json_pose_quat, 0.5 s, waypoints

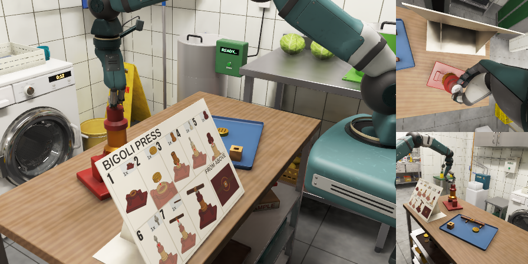R 663 219 266, 52 -31 -79, -67 43 -61, 25, tips 15 26 124, 21 65 126, 4 67 125. Base. Camera -86 809 617, 56 -70 -44, -78 -63 3
{"arm": {"position": [0.663, 0.219, 0.266], "rotation": [0.163, -0.457, 0.829, -0.279], "gripper": 0.025, "thumb": [0.015, 0.026, 0.124], "index": [0.021, 0.065, 0.126], "middle": [0.004, 0.067, 0.125]}, "base": [0.000, 0.000, 0.000]}

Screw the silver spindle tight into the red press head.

{"arm": {"position": [0.671, 0.223, 0.264], "rotation": [0.014, 0.041, 0.952, -0.304], "gripper": 0.009, "thumb": [0.016, 0.041, 0.120], "index": [0.021, 0.053, 0.122], "middle": [0.005, 0.062, 0.123]}}
